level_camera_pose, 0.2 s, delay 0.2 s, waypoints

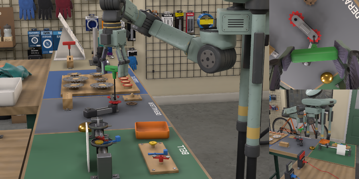R -79 301 1557, 0 100 0, 79 0 -62, 74. Base. Camera 452, 0 23 97, 100 1 0
R480575639500600500579500438074 B500500500

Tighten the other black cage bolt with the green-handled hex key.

R480576640501600500505500400064
